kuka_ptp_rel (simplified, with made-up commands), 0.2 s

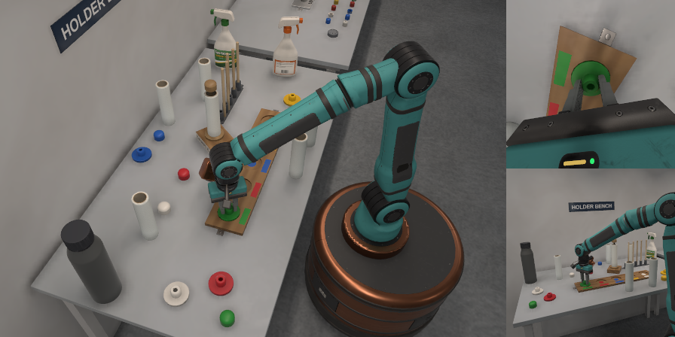R joints -29 3 115 0 62 89, 574 280 34, 0 0 -100, 87 49 0, 29. Base. Camera 304 1065 1145, 16 -65 -74, -97 -25 1

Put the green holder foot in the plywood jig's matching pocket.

PTP_REL {A1 -0.06, A2 0.04, A3 -0.02, A4 -0.03, A5 0.01, A6 0.07}
GRIP(51.8)
